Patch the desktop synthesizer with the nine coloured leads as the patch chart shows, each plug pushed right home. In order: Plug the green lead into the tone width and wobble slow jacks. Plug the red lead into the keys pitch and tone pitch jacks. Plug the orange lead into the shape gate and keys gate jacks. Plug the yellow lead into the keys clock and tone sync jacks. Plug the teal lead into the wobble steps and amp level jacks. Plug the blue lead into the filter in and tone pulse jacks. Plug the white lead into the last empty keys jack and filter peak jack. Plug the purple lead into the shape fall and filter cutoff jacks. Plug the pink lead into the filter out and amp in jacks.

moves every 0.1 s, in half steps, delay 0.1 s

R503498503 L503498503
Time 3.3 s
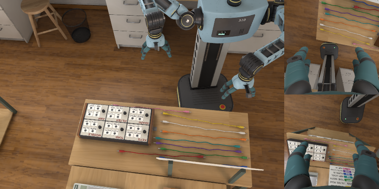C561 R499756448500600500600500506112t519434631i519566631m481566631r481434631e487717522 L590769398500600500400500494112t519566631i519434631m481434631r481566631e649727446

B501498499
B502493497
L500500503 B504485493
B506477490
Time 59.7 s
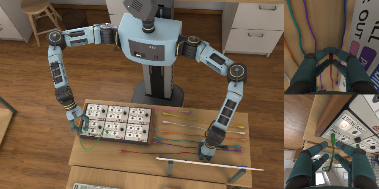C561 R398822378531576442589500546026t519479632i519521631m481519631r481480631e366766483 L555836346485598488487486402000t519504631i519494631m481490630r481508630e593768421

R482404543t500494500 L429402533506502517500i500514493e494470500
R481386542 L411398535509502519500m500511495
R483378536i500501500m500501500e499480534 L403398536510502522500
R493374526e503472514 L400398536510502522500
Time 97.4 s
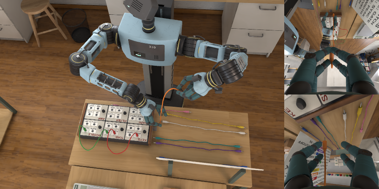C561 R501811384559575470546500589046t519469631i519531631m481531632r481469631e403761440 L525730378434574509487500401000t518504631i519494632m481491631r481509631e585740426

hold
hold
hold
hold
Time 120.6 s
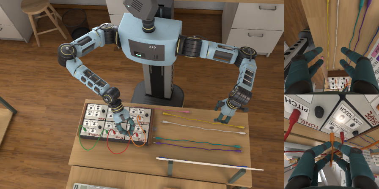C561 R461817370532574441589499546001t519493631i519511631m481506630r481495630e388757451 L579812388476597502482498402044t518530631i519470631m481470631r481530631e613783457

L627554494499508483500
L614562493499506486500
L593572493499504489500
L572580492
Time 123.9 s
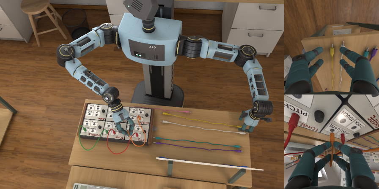C561 R460819370534569436589499546001t519493631i519511631m481506630r481495630e385760453 L612836385488599503477500403038t518527632i519472631m481470631r481530631e613784460

Lt500495501
Lt500495500i500504500
Lt500494500i500504500
Lt500493499i500504500
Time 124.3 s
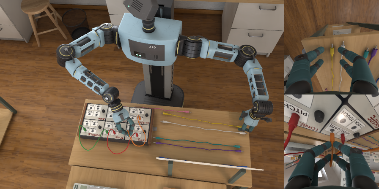C561 R460819370534569436589499546001t519493631i519511631m481506630r481495630e385760453 L612836385488599503477500403031t518522633i519475632m481470631r481530631e613784460

Lt500494499i500504500
Lt500493499i500505499
Lt500494499i500505499
Lt500494499i500505499
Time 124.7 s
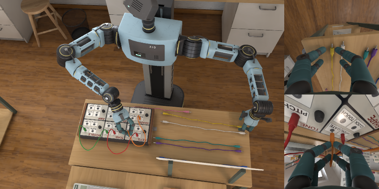C561 R460819370534569436589499546001t519493631i519511631m481506630r481495630e385760453 L612836385488599503477500403017t518513632i519480632m481470631r481530631e613784460

Lt500494499
Lt500495499i500504500
R499504501 L499504501t500496500i500505500m500505500r500495500
R499510501 L500514503t500497501i500505500
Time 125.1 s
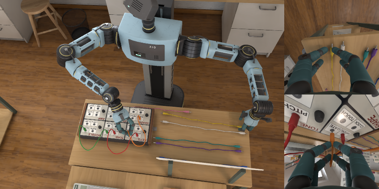C561 R460819370534569436589499546001t519493631i519511631m481506630r481495630e385760453 L612836385488599503477500403007t518507630i519484631m481470631r481530631e613784460

R499518501 L501522501500498500500i500505500m500505500r500495500
R499522501 L501528501t500499500i500505500m500505500r500494500
R499526501 L499526501i500505500m500505500r500494500
R500528500 L499524501i500506500m500505500r500494500
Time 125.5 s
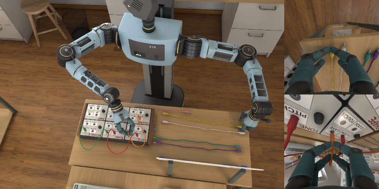C561 R460821370534569436589499546001t518493631i519511631m481506630r481495630e385761452 L613839385487599503478500403000t518504631i519489631m481475631r481524631e613784459

R499528501 L499516501m500505500r500494500
R497524500 Li500505499m500505500r500494500
Li500504499m500505500r500494500
Li500502499m500505500r500494500
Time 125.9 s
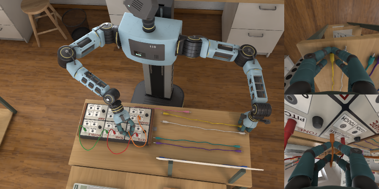C561 R461823370534569436589499546001t518493630i519511631m481506630r481495630e385762452 L613842385488599503478500402000t518505631i519493632m481481631r481517631e613784459

Lm500505500r500494500
Lm500505500r500494500
Lm500505500r500494500
Lm500501500r500498500
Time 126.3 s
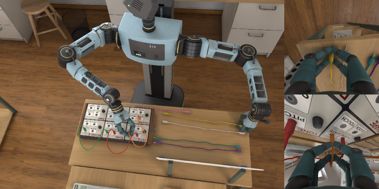C561 R461823370534569436589499546001t518493630i519511631m481506630r481495630e385762452 L613842385488599503478500402000t518505631i519495631m481486631r481511632e613784459

Lt500496498i500506497m500506497r500494497
Lt500495497i500509496m500509496r500492495
Lt500495498r500492496
Li500509496m500509496r500492496
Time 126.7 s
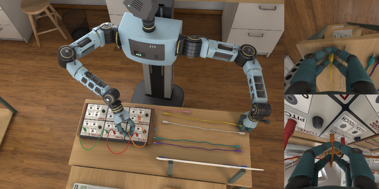C561 R461823370534569436589499546001t518493630i519511631m481506630r481495630e385762452 L613842385488599503478500402000t518504631i519495631m481488631r481509631e613784459

Lt500494497i500510495r500491496
R497514500t501508497m500490495r500510495 L497496500t500493497i500511495m500510496r500490496
R497504503500500500500t501501499i500494497m500498498r500502498 L500482500t500492496i500512494m500511495r500489495
R496492504t501487501i500509500m500513501r500486501e500488503 L501462501i500513494
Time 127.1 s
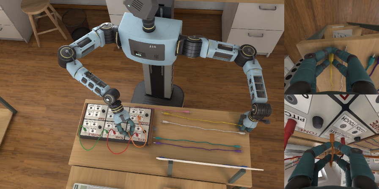C561 R461823370534569436589499546001t518493631i519511631m481506630r481495630e385762452 L613842385488599503478500402000t518504631i519495631m481489630r481508630e613784459

R492470512t501477500i500519500m500524501r500476501 L493440505500500503500r500489495
R487444523t500477500i500521500m500523501r500477501 L478422510500500506500
R482414538t500486500i500515500m500516500 L450414519501498511500i500514493e500506503
R480394546t500495500i500507500m500510500 L423408525502498515500e499510501
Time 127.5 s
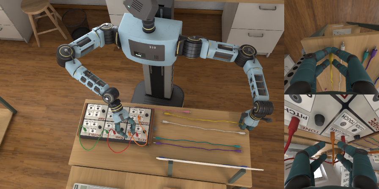C561 R459818372534569436589499546041t518471631i519528631m481526631r481474631e383758455 L611833385486599503478499402000t518505631i519494631m481489630r481508630e613784461

R479380543i500502500m500504500 L406406526504498520500
R483370536m500501500 L398406526505498521500
R497372527500496500500 L397406528505498521500
R515382528501492501500 L397406528505498521500
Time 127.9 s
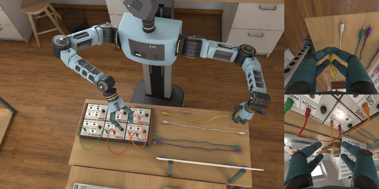C561 R456801378534569436589499546047t519468631i519531631m481532631r481469631e380752462 L598819389477597503479498402000t518505631i519494631m481489630r481508630e613785461

R544412538501482501500e515464508 L395406529507498522500
R573442553503472503500 L395406529505498524500
R595470568502462504500 L394404528505498524500
R607488576503458506500 L394404528505498524500
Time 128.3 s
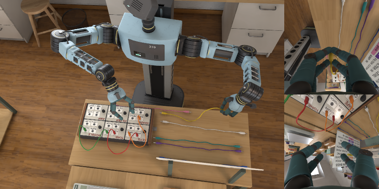C561 R464785385539570440584500555047t519468631i519531631m481532631r481469631e382745464 L579802393465594505481498402000t518505631i519494631m481489630r481508630e613782458

R613498581504456504500 L394404528507496522500
R614504580503456503500e541490464 L394404528505496524500
R608518574503456503500e541494461 L392404529505498524500
R598538568503460503500e542500460 L392406529505498524500
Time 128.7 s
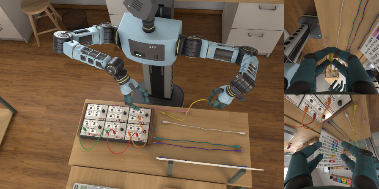C561 R483784397550572452568501573047t519468631i519531631m481532631r481469631e388743458 L562787397454589506483499401000t518505631i519494631m481489630r481508630e612777453

R582568558503466503500e538512456 L392404529505498524500
R566592549503472500500e538520456 L394404528505496524500
R553606540503478500500 L395404529504496522500
R544606535503482500500 L398404529504498522500
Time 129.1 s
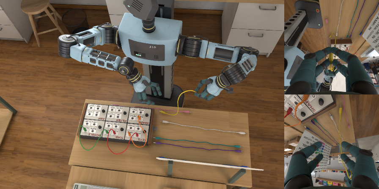C561 R495793405556574462555501584047t519468631i519531631m481532631r481469631e393744453 L547773401445583507485499401000t518505631i519494631m481489630r481508630e611772448

R534590528500486500500 L408398527504498520500
R525570523500490500500 L420392522504498520500e473436467
R515544516 L441382517
L461380513502498510500
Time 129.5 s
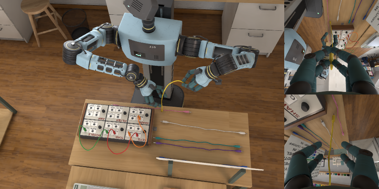C561 R502810410559574468547501588047t519468631i519531631m481532631r481469631e399749447 L531754405436577508486499401000t518505631i519494631m481489630r481508630e606760441

L478384510
L489398506502500504500
L493418505
L496436504
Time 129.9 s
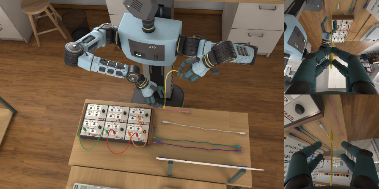C561 R503811411559574469546500589047t519468631i519531631m481532631r481469631e399749446 L527738406434575508487500401000t518505631i519494631m481489630r481508630e602752438

L497460503
hold
L497492503
hold
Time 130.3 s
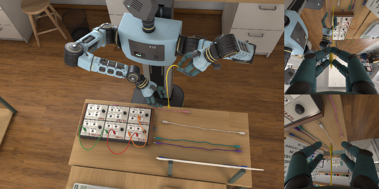C561 R503811411559574469546500589047t519468631i519531631m481532631r481469631e399749446 L527730406434574509487500401000t518505631i519494631m481489630r481508630e598747437

hold
hold
hold
hold
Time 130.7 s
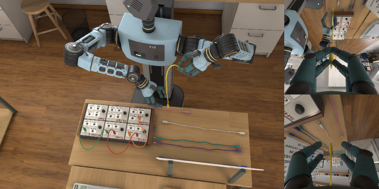C561 R503811411559574469546500589047t519468631i519531631m481532631r481469631e399749446 L527730406434574509487500401000t518505631i519494631m481489630r481508630e598747437

hold
hold
hold
hold
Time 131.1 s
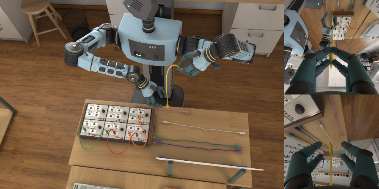C561 R503811411559574469546500589047t519468631i519531631m481532631r481469631e399749446 L527730406434574509487500401000t518505631i519494631m481489630r481508630e598747437

hold
hold
hold
hold
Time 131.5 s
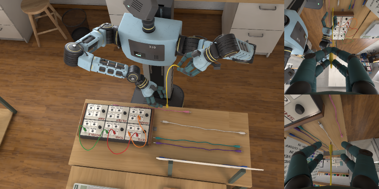C561 R503811411559574469546500589047t519468631i519531631m481532631r481469631e399749446 L527730406434574509487500401000t518505631i519494631m481489630r481508630e598747437

hold
hold
R521492489t500506500i500494500m500494500r500506500
R540486477500498500500t500501500i500498500m500498500r500502500
R552482469t500505499i500493499m500492499r500508499
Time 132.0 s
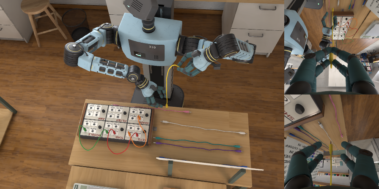C561 R504811410559574469546500589042t519471631i519529631m481530631r481471631e402749445 L527730406434574509487500401000t518505631i519494631m481489630r481508630e598747437

R551484471t500505500i500495500m500495500r500505500
R536488481m500495500
R518492492t500504500i500496500m500496500r500504500e520496493
Rt500504500i500496500m500496500r500504500
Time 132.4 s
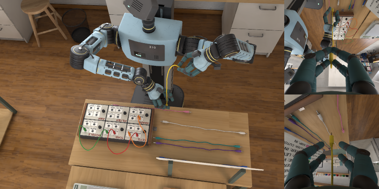C561 R512809405559575470545500589033t519475631i519525631m481524631r481476631e407750442 L527730406434574509487500401000t518505631i519494631m481489630r481508630e598747437

Rm500496499r500504499
Rt500506499i500492498m500491498r500508498
Rt500501500i500498500m500498500r500502500
Rt500504499i500494499m500494499r500506499
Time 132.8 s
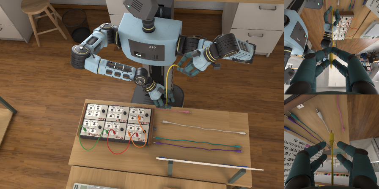C561 R513808405559574469546500589021t519481630i519519630m481518630r481482630e408749442 L527730406434574509487500401000t518505631i519494631m481489630r481508630e598747437

Rt500499500i500502501m500503501r500497501
Rt500499501
R497500503t500503501i500498501m500498501r500502501
R495502506500502497500r500503501
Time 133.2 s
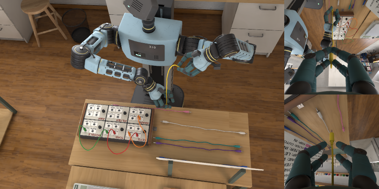C561 R513808405559574469546500589021t519481631i519518631m481518631r481482631e408749442 L527730406434574509487500401000t518505631i519494631m481489630r481508630e598747437

Rt500505500i500496500
R496502507t500505500i500495500m500495500r500504500
R497500506t500505500i500495500m500495500r500505500
Rt500505500m500495500r500505500
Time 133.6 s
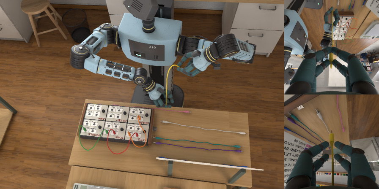C561 R512809406560574469546500589009t519488631i519513631m481513631r481487631e407749442 L527730406434574509487500401000t518505631i519494631m481489630r481508630e598747437

Rt500505500i500495500m500495500r500505500
Rt500505500i500495500m500495500r500505500
Rt500500499i500500499m500495500r500505500
Rt500502499i500498499m500499500r500501500
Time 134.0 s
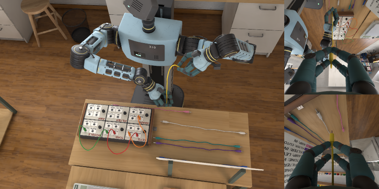C561 R512809406560574469546500589004t519491632i519511632m481508631r481492631e407749442 L527730406434574509487500401000t518505631i519494631m481489630r481508630e598747437

Rt500506498i500492497m500495498r500505498
Rt500510497i500487495m500490495r500510495
Rt500511496i500484494m500488494r500513494
hold
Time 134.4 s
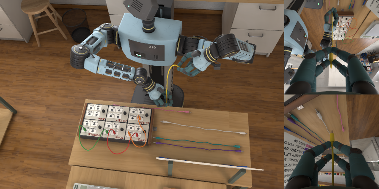C561 R512809406560574469546500589002t519493631i519511631m481506630r481494631e407749442 L527730406434574509487500401000t518505631i519494631m481489630r481508630e598747437

R496498502 L499500501
R476496497 L503502494
R450490492 L506506487
R420476487500498500500 L509518476
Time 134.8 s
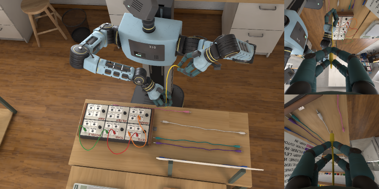C561 R509808405560574469546500589001t519493632i519510632m481506630r481494630e405749443 L528731405434574509487500401000t518505631i519494631m481489630r481508630e598747436

R402460483 L510534468
R394440480500496500500e416512551 L508554464e514524502
R396420478500494500500e423510555 L505572464
R403404479499492501500e437506551 L498586466
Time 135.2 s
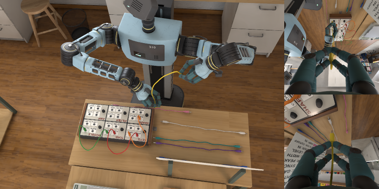C561 R495802402561574469545500589001t519493632i519510632m481506630r481494630e394751448 L529737399434574509487500401000t518505631i519494631m481489630r481508630e599749436

R410392480500492503500e451502545 L491596468
R418384480501492501500e466498534 L482602470
R425378478501492501500e481492524 L473608473
R434372478500490500500e495484514 L465612476
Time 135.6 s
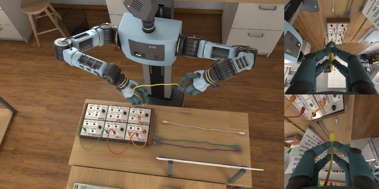C561 R481784398561574472542500591001t519493632i519510632m481506630r481494630e385752456 L528753394433574509487500401000t518505631i519494631m481489630r481508630e603756437

R441368479500490500500e506480505 L456614477
R448366477500490500500e518472498 L447616478
R454366477500492500500e529466492 L437618478
R461370475500492500500e540460485 L425616478
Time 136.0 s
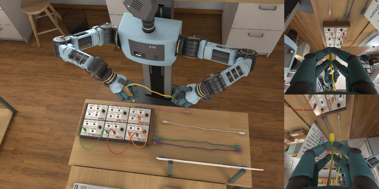C561 R471763394562574475537500593001t519493632i519510632m481506630r481494630e385749458 L520772389434574509486500401000t518505631i519494631m481489630r481508630e604761437

R466374475500492500500e549458482 L416610480
R472382474500492500500 L406602482
R476390473 L397594482
R482406470500494500500 L389584483
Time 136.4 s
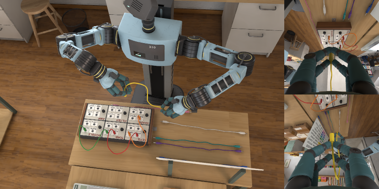C561 R465743389563574478533500595001t519493632i519510632m481506630r481494630e392742456 L506790385434574510486500401000t518505631i519494631m481489630r481508630e600761431

R487418469 L382572484
R490438472 L380554486
R493454475497498500500 L385538487e418480439
R495472479 L403522490
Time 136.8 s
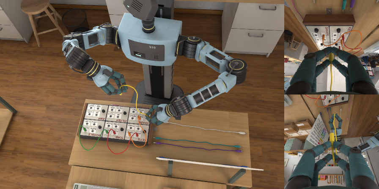C561 R463730383564575480530499595001t519493632i519510632m481506630r481494630e406736451 L486802382434575510486501401000t518505631i519494631m481489630r481508630e587759418

R496486483 L423510492
L452502497
hold
R500498503500500500500
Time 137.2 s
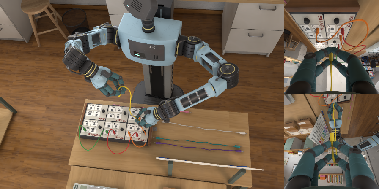C561 R462728381564574480530500596001t519493632i519510632m481506630r481494630e410735450 L476804381434574509486500401000t518505631i519494631m481489630r481508630e579757414

hold
hold
hold
Lt500494497i500511494m500508497r500492496
Lt500505499i500499498m500499499r500502499
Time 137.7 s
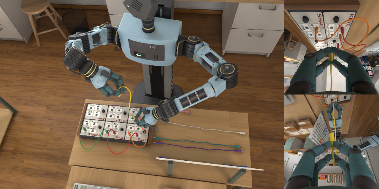C561 R462728381564574480530500596001t519493632i519510632m481506630r481494630e411734450 L476804381434574509487500401000t518505631i519494631m481489630r481508630e579757413

Lt500517501i500485500m500488501r500514501
Lt500520500i500480500m500485501r500517501
Lm500486501r500516501
Lm500493501r500509500
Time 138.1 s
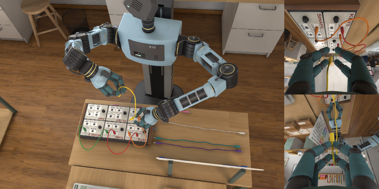C561 R462728381564574480530500596001t519493632i519510632m481506630r481494630e411734450 L476804381434574509487500401019t518519631i519484631m481481631r481518631e579757413

Lt500502500m500497500
Lr500501500
L497492503
L494482503
